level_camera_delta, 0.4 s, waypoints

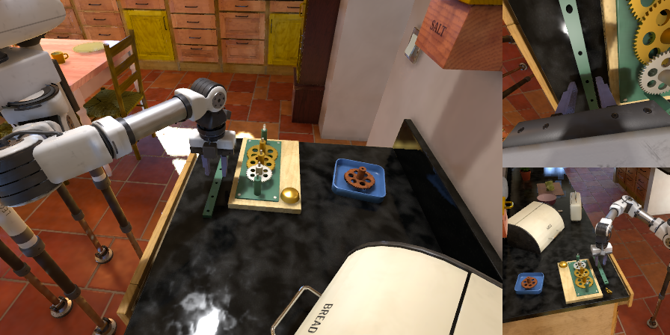R -98 499 568, -1 100 0, 99 1 -10, 36. Base. Camera 546, 0 65 76, 100 0 0

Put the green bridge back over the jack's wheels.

R500532499501500499500 B500500500
